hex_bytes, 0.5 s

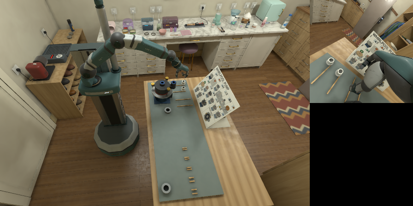R 214 828 935, -2 100 0, 100 2 6, 39, tips 16 6 125, 15 76 125, 6 44 74. Base. Camera 1921, 0 78 63, 100 0 0

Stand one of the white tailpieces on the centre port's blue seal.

91D9B0B637EC8047B1BAC7FF84D8057F47F8802800804816800800800
